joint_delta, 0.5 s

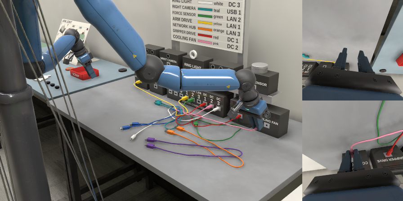R joints 40 28 60 17 -68 -44, 570 -551 62, 43 -1 -90, 0 100 -1, 11. L joints 29 -13 121 13 -93 -39, 391 327 116, 34 -8 -94, 23 97 0, 34. Torso joints 777. Base. Camera -462 -1209 654, 58 72 -38, 76 -64 -5

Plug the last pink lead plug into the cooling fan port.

R487552395501551498489 B500500500
